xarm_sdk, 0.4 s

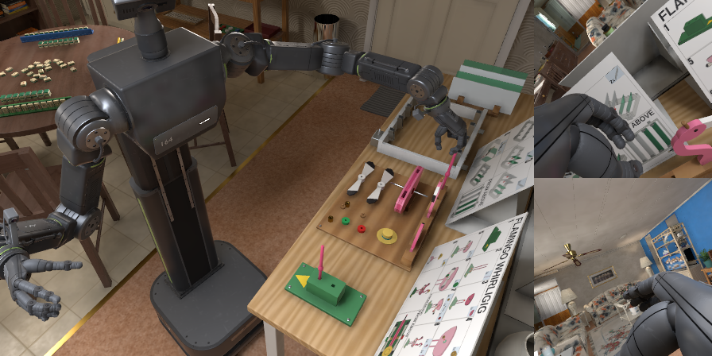R 345 -408 385, 67 70 -24, 73 -58 35, 81, tips 13 -10 103, 18 89 104, 3 90 105, -11 90 102, -24 88 86. L 575 527 253, 1 0 -100, -94 -35 -1, 20, tips 13 -23 105, 20 -56 106, 6 -56 106, -8 -34 55, -18 -33 50. Base. Camera 868 -386 981, -54 47 -70, 69 73 -4
right.set_servo_cartesian([344.9, -408.4, 384.9, 124.0, -65.0, 104.9])
right.set_gripper_position(850)
right.move_thumb(12.5, -10.3, 103.3)
right.move_index(17.8, 89.0, 104.3)
right.move_middle(3.3, 89.6, 105.3)
right.move_ring(-10.6, 89.9, 102.2)
right.move_little(-23.6, 87.8, 85.8)
left.set_servo_cartesian([574.9, 526.8, 253.4, -179.4, 0.0, -69.8])
left.set_gripper_position(215)
left.move_thumb(12.5, -22.8, 104.7)
left.move_index(20.2, -55.6, 105.5)
left.move_middle(5.6, -56.0, 105.6)
left.move_ring(-8.1, -33.8, 55.4)
left.move_little(-18.3, -33.1, 49.8)
base.move(0.0, 0.0, 0.0)

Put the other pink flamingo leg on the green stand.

right.set_servo_cartesian([345.1, -408.4, 384.9, 123.8, -65.0, 105.1])
left.set_servo_cartesian([575.0, 610.8, 218.1, -180.2, 0.1, -57.3])
left.set_gripper_position(218)
left.move_thumb(12.3, -22.6, 105.0)
left.move_index(20.2, -55.7, 105.7)
left.move_middle(5.5, -55.7, 105.8)
left.move_little(-18.2, -32.8, 49.7)
